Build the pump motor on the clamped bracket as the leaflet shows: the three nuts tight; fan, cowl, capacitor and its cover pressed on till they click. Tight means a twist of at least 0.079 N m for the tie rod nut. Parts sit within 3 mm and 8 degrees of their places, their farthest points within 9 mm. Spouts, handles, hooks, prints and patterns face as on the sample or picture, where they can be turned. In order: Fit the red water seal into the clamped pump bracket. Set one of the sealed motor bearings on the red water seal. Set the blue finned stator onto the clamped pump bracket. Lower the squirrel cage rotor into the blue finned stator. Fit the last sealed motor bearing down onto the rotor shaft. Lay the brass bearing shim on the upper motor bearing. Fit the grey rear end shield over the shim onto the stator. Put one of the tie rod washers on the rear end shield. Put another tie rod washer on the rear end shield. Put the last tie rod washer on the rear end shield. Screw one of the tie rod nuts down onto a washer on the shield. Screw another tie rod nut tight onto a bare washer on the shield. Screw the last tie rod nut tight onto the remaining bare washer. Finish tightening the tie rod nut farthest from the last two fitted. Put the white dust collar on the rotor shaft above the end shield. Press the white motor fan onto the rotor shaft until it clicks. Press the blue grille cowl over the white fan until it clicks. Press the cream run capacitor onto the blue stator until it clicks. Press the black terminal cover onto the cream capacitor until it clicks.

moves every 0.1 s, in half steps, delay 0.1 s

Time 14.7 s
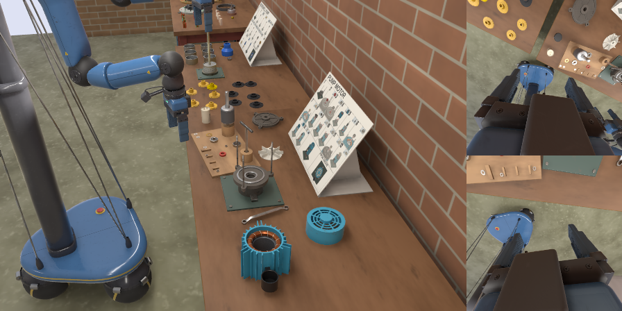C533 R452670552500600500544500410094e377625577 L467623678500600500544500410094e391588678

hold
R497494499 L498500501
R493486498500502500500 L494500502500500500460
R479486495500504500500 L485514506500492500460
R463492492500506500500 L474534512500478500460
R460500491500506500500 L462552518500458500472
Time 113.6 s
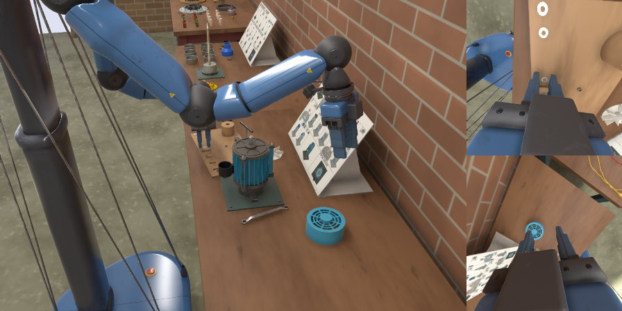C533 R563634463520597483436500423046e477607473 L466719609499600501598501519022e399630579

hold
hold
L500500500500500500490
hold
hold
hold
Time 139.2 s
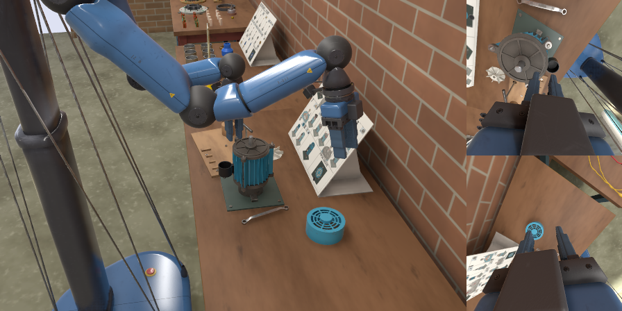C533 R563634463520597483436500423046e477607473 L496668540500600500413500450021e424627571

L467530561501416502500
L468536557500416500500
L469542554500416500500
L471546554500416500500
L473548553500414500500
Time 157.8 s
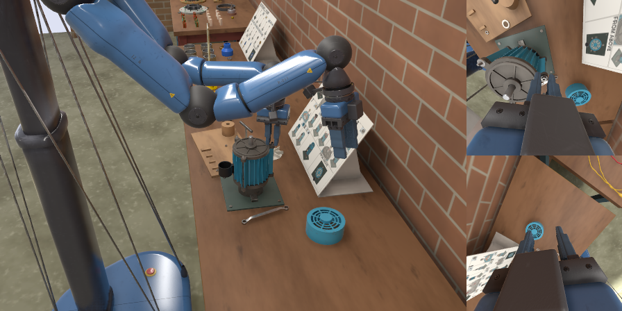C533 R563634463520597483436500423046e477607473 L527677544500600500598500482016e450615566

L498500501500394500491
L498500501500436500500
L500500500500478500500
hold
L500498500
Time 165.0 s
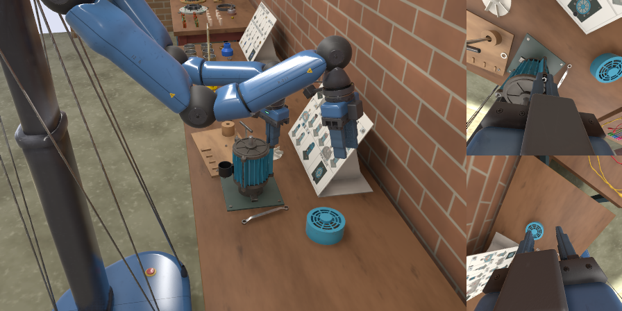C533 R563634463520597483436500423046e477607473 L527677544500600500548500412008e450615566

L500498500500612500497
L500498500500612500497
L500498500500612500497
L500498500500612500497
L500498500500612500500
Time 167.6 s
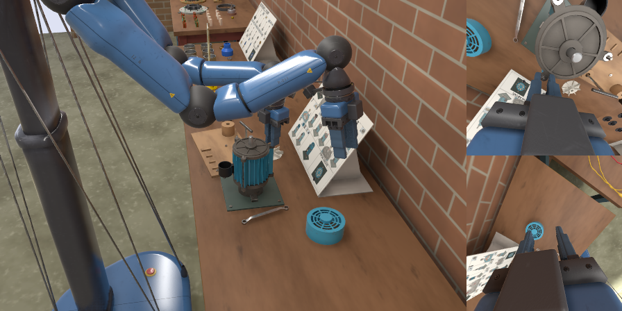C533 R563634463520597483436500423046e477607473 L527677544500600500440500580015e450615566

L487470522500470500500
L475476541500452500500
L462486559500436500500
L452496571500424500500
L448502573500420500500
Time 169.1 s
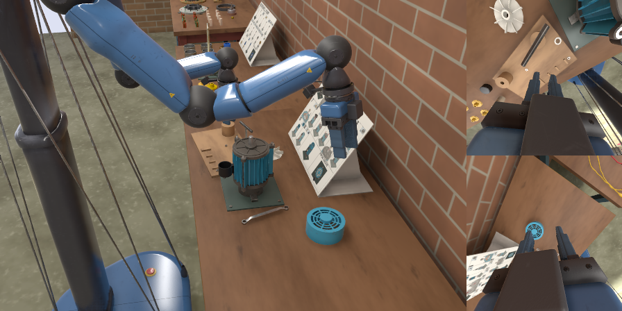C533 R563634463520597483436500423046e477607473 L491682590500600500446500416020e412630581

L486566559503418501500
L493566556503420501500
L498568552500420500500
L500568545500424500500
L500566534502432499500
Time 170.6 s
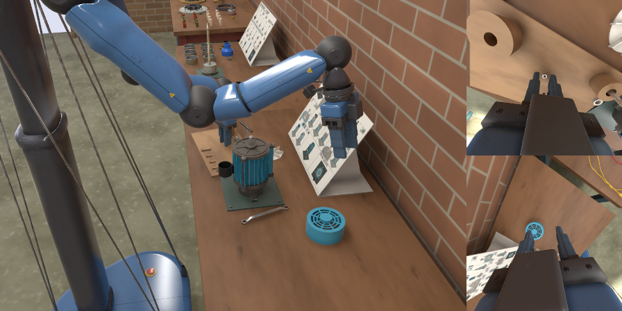C533 R563634463520597483436500423046e477607473 L487717610501600501556500417020e417629585

hold
L500502500
L500500500500500500486
hold
hold
hold
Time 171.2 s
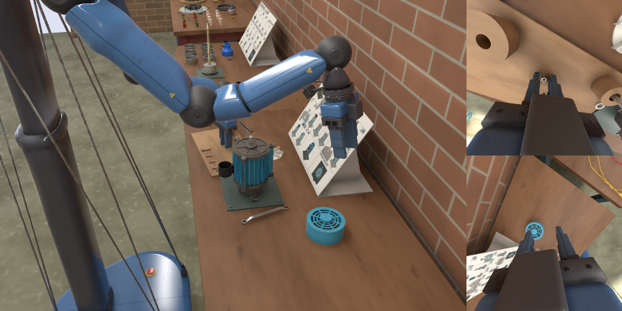C533 R563634463520597483436500423046e477607473 L488719610501600501556500417013e418629586

hold
hold
L498500501500500500497
L498500501500500500497
L500500500500500500497
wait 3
L499482498500496500500
L499462496500486500500
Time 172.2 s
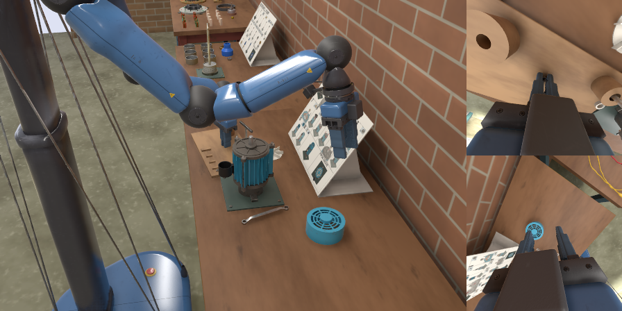C533 R563634463520597483436500423046e477607473 L488719610501600501556500417008e418629586

L498442484500464500500
L496428467500442500500
L498422449500428500500
L500422436498420501500
L503424428498418501500
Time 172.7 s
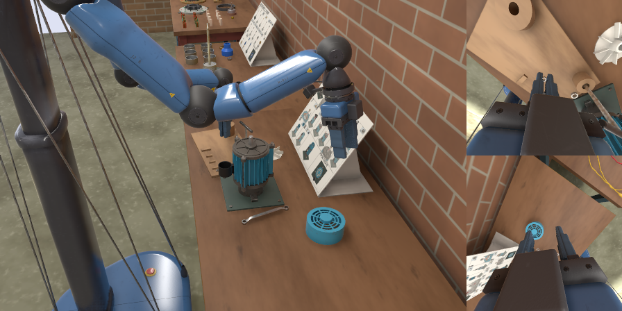C533 R563634463520597483436500423046e477607473 L487703603500600501585500447008e411630582

L508428424500418500500
L516434422500418500500
L519436420498418501500
L525438418498418501500
L527444417498420501500
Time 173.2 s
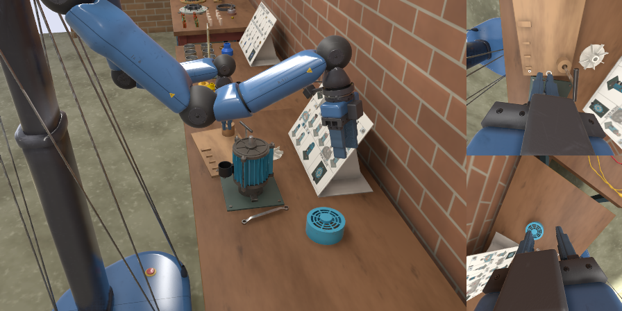C533 R563634463520597483436500423046e477607473 L490683582500600501598500522008e411630580

L527450417498422501500
L526456420500426500500
L521468430500438500500
L515482443497452499500
L508498465497470499500
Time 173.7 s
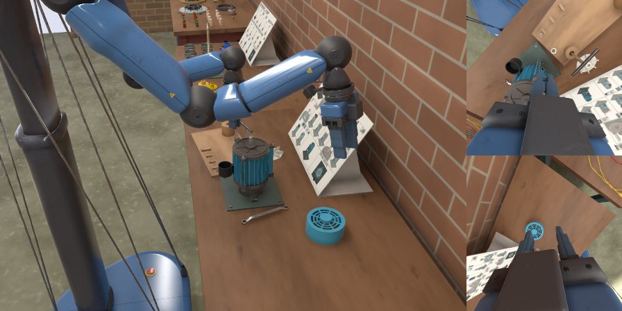C533 R563634463520597483436500423046e477607473 L497670561499600501560499580008e421628576

L503508484500486500500
L500506496
hold
hold
L500500500
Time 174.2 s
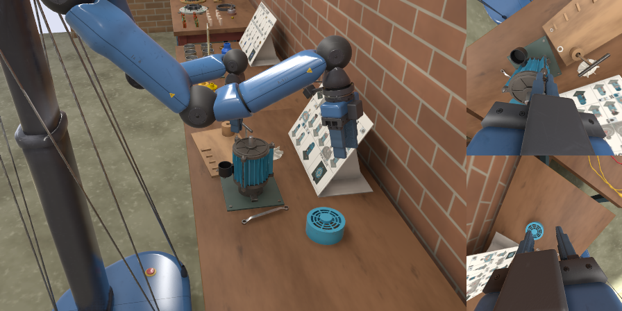C533 R563634463520597483436500423046e477607473 L498671556499600501548500588008e423628575

L500502500
L500508500497500499500
L500514500
L500518500
L500518500
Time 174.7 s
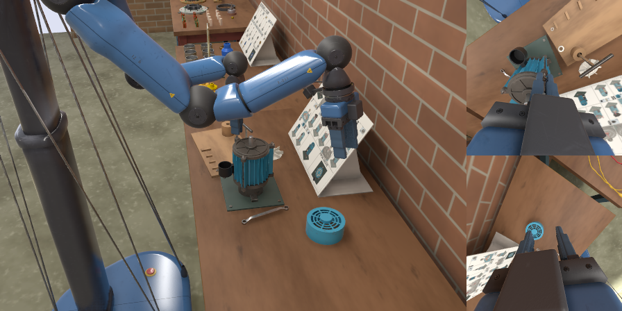C533 R563634463520597483436500423046e477607473 L499673555500600500548500588008e422628575

L498516501
L498514501
hold
hold
L498502501500548500500
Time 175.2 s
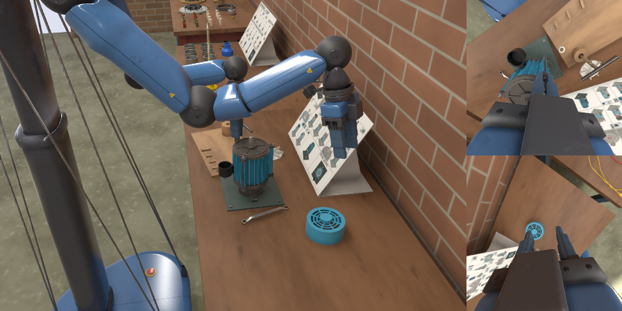C533 R563634463520597483436500423046e477607473 L499676555500600500548500588008e422628575

L500500500500598500500
L500500500500616500500
L500500500500618500500
L500500500500616500500
L500500500500616500500
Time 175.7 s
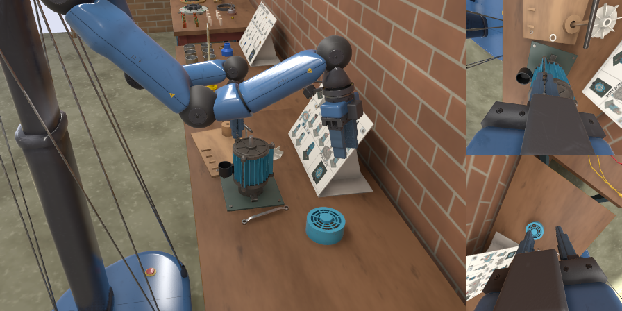C533 R563634463520597483436500423046e477607473 L499676556500600500599500514008e422628575

L500500500500616500500
L500500500500616500500
L500500500500616500500
L500500500500616500500
L500500500500616500500
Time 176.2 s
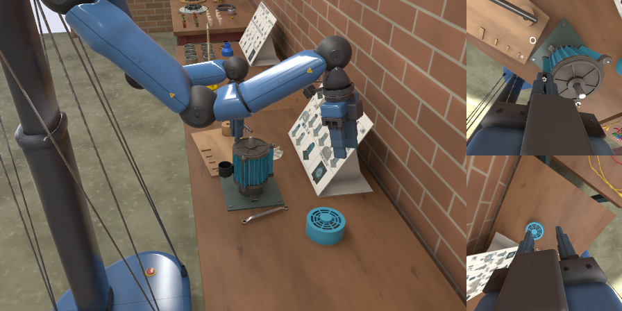C533 R563634463520597483436500423046e477607473 L499676556499600500565500424008e422628575

L500500500499616498500
L500500500499616498500
L500500500500616500500
L500500500502616499500
L500500500500616500500
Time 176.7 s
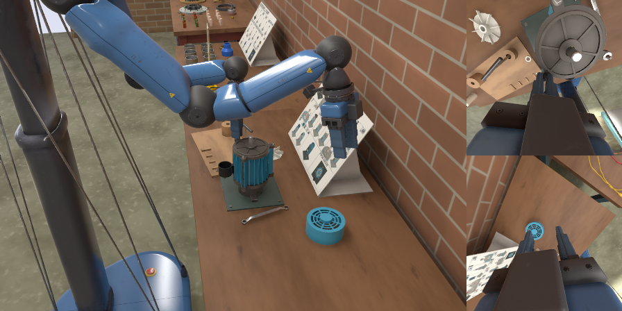C533 R563634463520597483436500423046e477607473 L499676555500600500450500414008e422628575

L500500500500618500500
L500500500500616500500
L500500500500616500500
L498500501499616498500
L500500500499618498500
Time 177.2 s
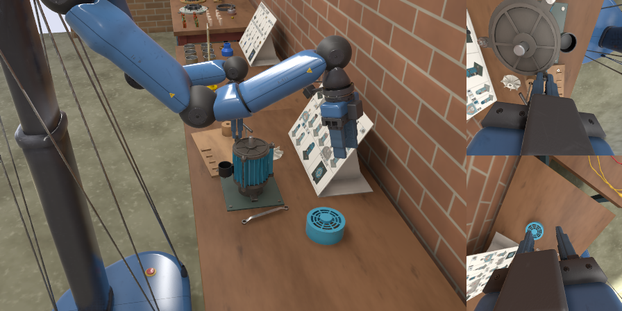C533 R563634463520597483436500423046e477607473 L499676555500600500400500508008e422628575

L498500501502616499500
L498500501502616499500
L498500501500616500500
L498500501500616500500
L498500501500608500507
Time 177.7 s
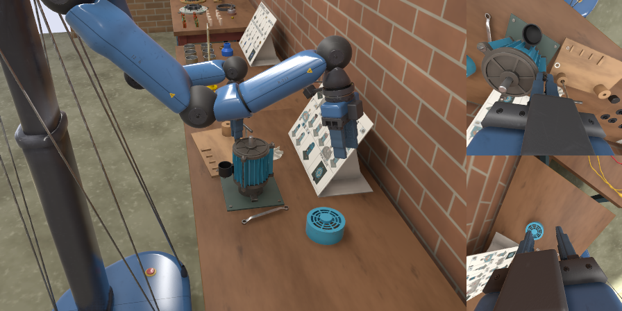C533 R563634463520597483436500423046e477607473 L499676555500600500464500593008e422628575

L498500501500566500500
L500500500500522500500
hold
hold
hold
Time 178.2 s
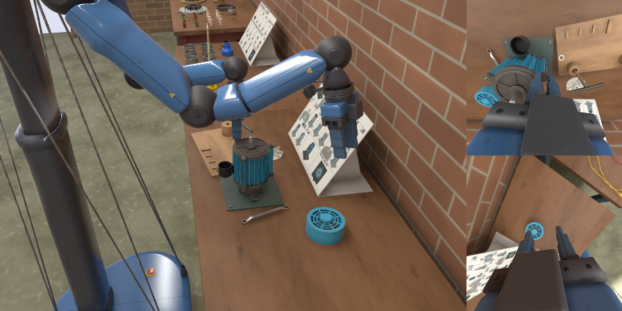C533 R563634463520597483436500423046e477607473 L499676555500600500504500600015e422628575

L500498500500492500500
L500498500500452500500
L500500500500408500500
L500500500500390500500
L498500501500388500500
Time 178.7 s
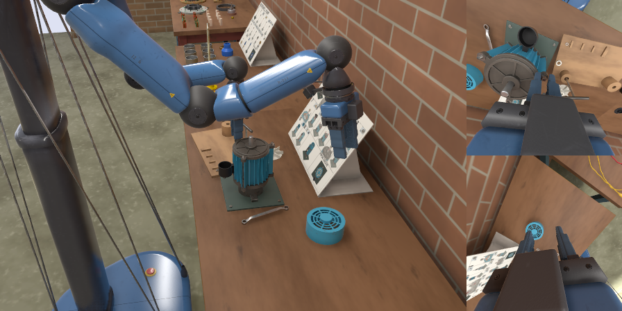C533 R563634463520597483436500423046e477607473 L499676555500600500458500591015e422628575

L498500501500388500500
L500500500500386500500
L500500500500386500500
L500500500500388500500
L500500500500386500500
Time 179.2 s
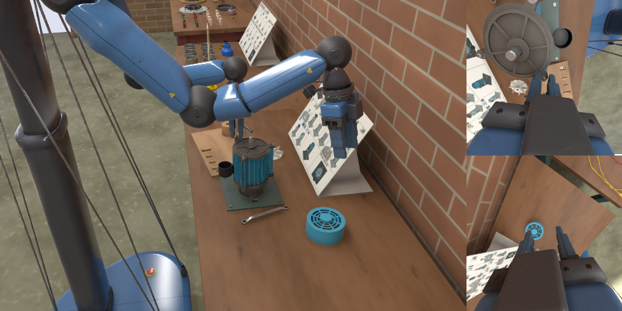C533 R563634463520597483436500423046e477607473 L499676556500600500401500515015e422628575

L500498500500386500500
L500500500498388501500
L500500500498388501500
L500500500500386500500
L500500500500386500500
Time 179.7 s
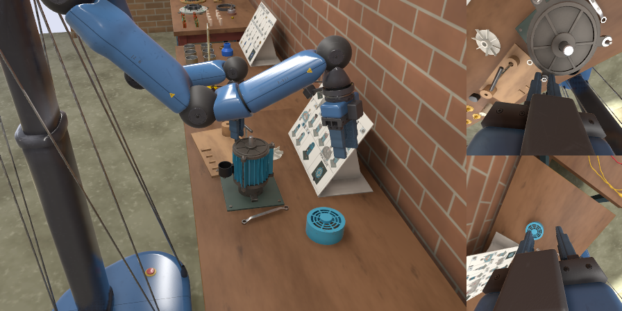C533 R563634463520597483436500423046e477607473 L499677556500600500450500413015e422628575

L498500501500388500500
L498498501500388500500
L500498500500386500500
L500500500500386500500
L500500500500388500500
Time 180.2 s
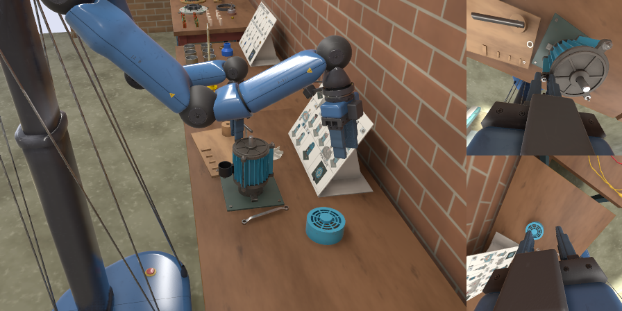C533 R563634463520597483436500423046e477607473 L499677556500600501554501416015e422628575

L500500500498386501500
L500500500498386501500
L497500499500388500500
L497500499500388500500
L500500500500394500491
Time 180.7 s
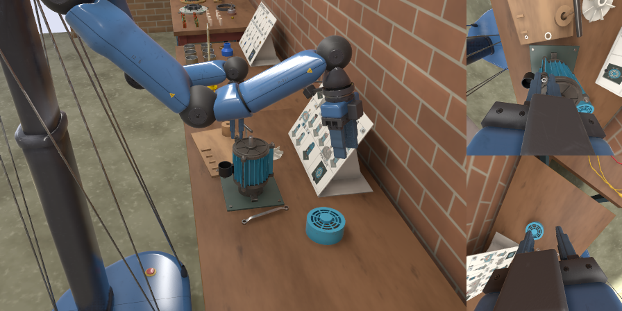C533 R563634463520597483436500423046e477607473 L499677555499600500600501508015e422628575

L500500500500434500500
hold
hold
hold
hold
L500498500500500500497
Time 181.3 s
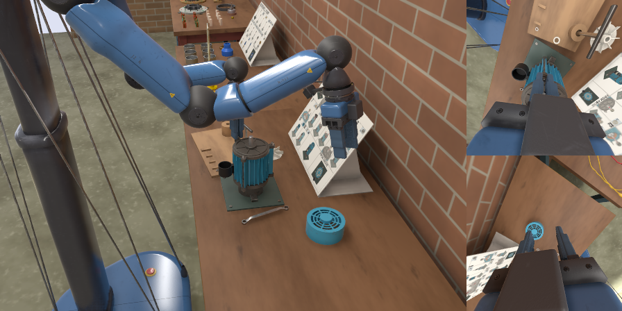C533 R563634463520597483436500423046e477607473 L499677555500600500589501547008e422628575

L500498500500500500497
L500498500500500500497
L500498500500500500497
L500498500500500500497
L500498500500500500497
L500498500500500500497
L500498500500500500497
L500498500500500500497
L500498500500500500497
L500498500500500500497
L500498500500500500497
hold
L500498500500526500497
L500498500500572500497
L500498500500604500500
L500496500500612500500
L500496500500612500500
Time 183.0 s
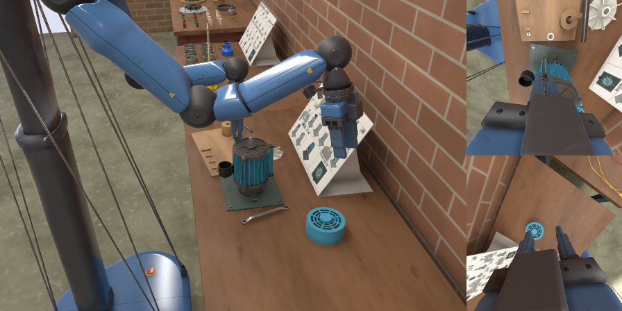C533 R563634463520597483436500423046e477607473 L499677555499600500599501512008e422628575

L500496500499614498500
L500496500499614498500
L500496500500614500500
L500496500502614499500
L500496500502612499500
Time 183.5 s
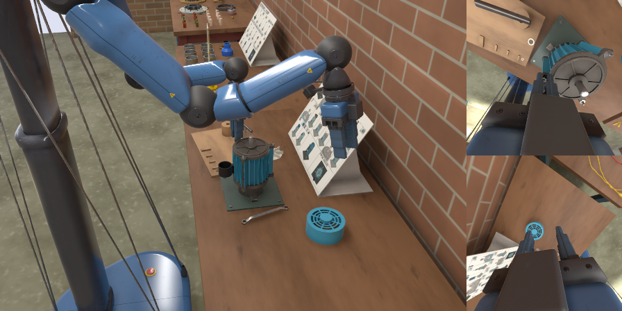C533 R563634463520597483436500423046e477607473 L499677555499600500546500411008e422628575

L500496500500612500500
L500496500500614500500
L500496500500614500500
L500496500500614500500
L500496500500614500500
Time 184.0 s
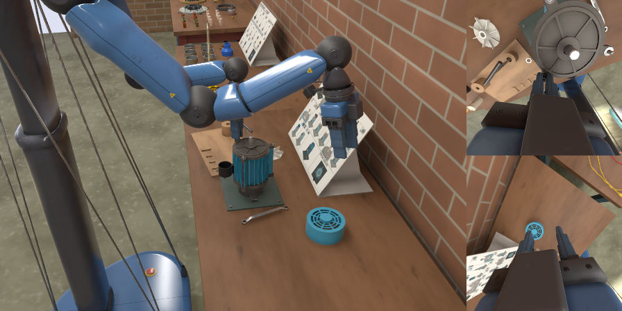C533 R563634463520597483436500423046e477607473 L499677555500600500443500418008e422628575

L500496500499612498500
L500496500499612498500
L500496500499614498500
L500496500502614499500
L500496500502614499500
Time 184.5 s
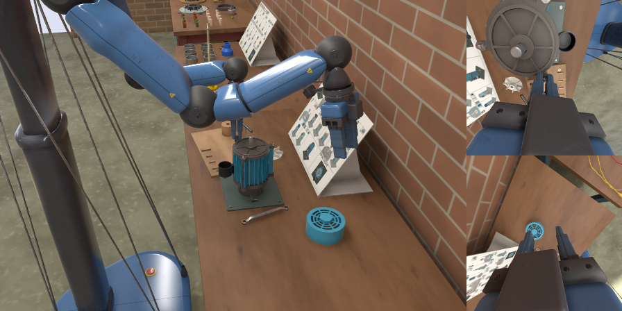C533 R563634463520597483436500423046e477607473 L499677555500600500401500513008e422628575

L500496500499614498500
L500496500499614498500
L500496500500614500500
L500496500500614500500
L500496500500586500510
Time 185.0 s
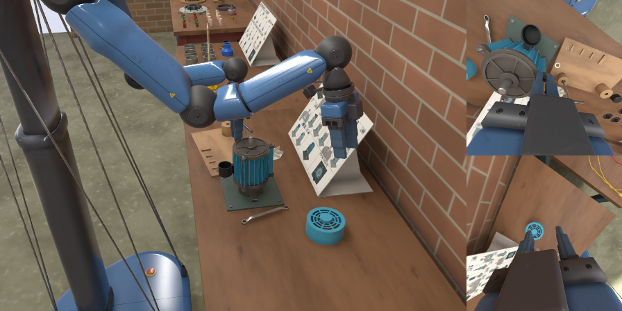C533 R563634463520597483436500423046e477607473 L499677555500600500466500594008e422628575

L500496500500540500507
hold
hold
L498500501500500500500
hold
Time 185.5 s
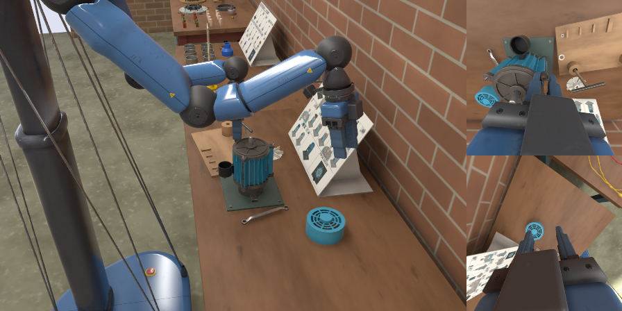C533 R563634463520597483436500423046e477607473 L499676555500600500505500600018e422628575

L498500501500474500500
L498500501500428500500
L500500500500398500500
L500500500500388500500
L500500500500386500500
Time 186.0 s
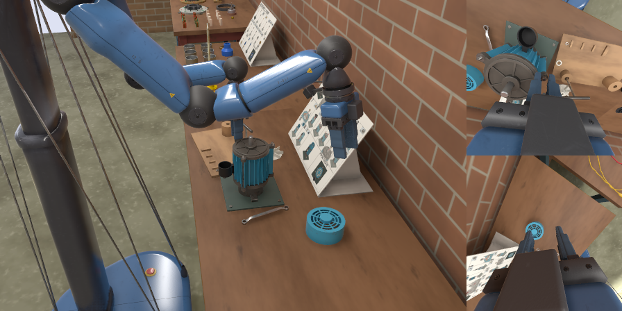C533 R563634463520597483436500423046e477607473 L499677556500600500459500591015e422628575

L498500501500386500500
L498500501500388500500
L500498500500388500500
L500498500500386500500
L500500500498386501500
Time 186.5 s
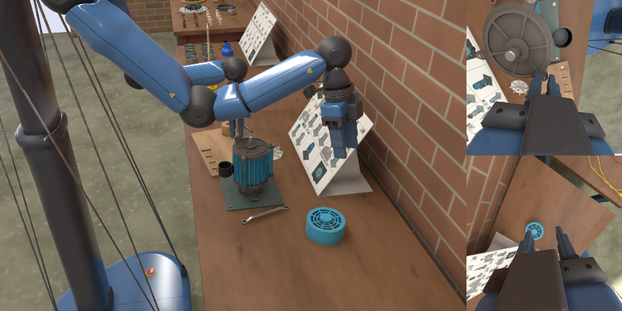C533 R563634463520597483436500423046e477607473 L499677556501600500400501506015e422628575

L500500500498386501500
L500500500500388500500
L498498501500388500500
L497498499500388500500
L500500500500386500500
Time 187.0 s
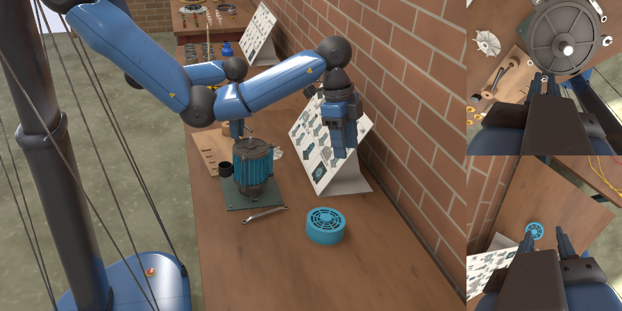C533 R563634463520597483436500423046e477607473 L499677556500600500449500414015e422628575

L500500500500386500500
L500500500498388501500
L500500500498388501500
L500498500500388500500
L500498500500386500500
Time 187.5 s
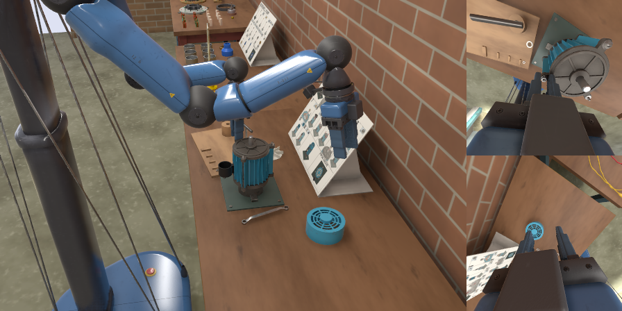C533 R563634463520597483436500423046e477607473 L499677556500600500552500415015e422628575

L500500500500386500500
L498500501500388500500
L499498498500388500500
L499498498500386500500
L500500500500412500491
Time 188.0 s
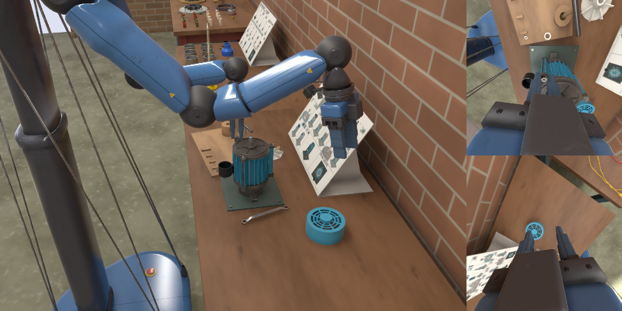C533 R563634463520597483436500423046e477607473 L499677555500600500600500507015e422628575

L500500500500460500500
hold
hold
hold
hold
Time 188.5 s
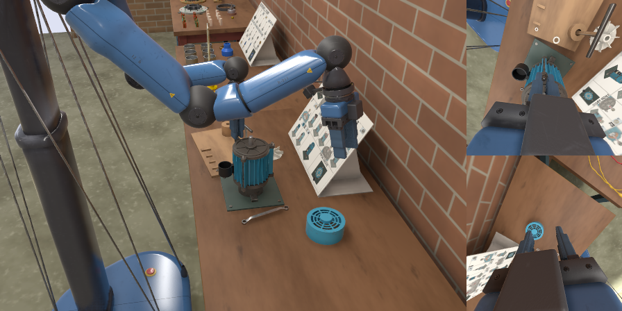C533 R563634463520597483436500423046e477607473 L499677555499600500589501545009e422628575

hold
L500500500500500500497
L500500500500500500497
L500500500500500500497
L500500500500500500497
L500500500500500500497
L501500502500500500497
L499502503500500500497
hold
L501502502500500500497
L500502500500500500497
hold
L501502502500508500500
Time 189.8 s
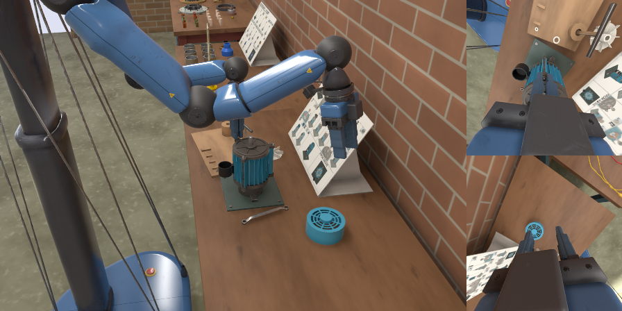C533 R563634463520597483436500423046e477607473 L499677555500600500589500545008e422628575

L499502503500548500497
L499502503500590500500
L499502503500610500500
L501502502500614500497
L501502502500614500500
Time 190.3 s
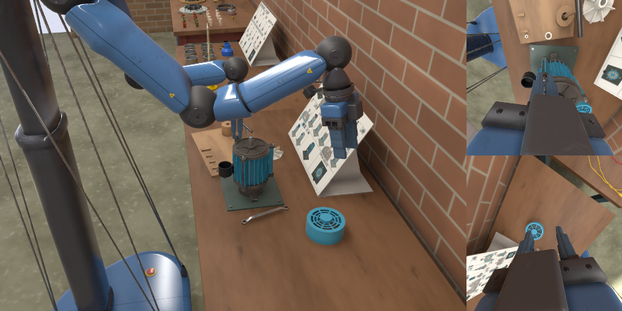C533 R563634463520597483436500423046e477607473 L499677555500600500599500489008e422628575

L501502502500614500500
L501502502502614499500
L501502502502614499497
L501500502500612500500
L501500502500614500500
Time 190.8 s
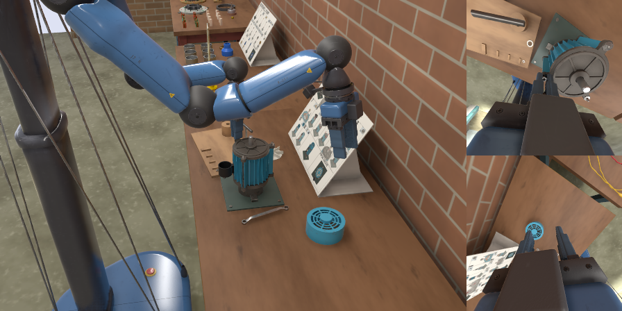C533 R563634463520597483436500423046e477607473 L499677555500600500536500407008e422628575

L501500502500614500500
L501500502500612500497
L500500500500612500500
L500500500499614498500
L500500500499614498500
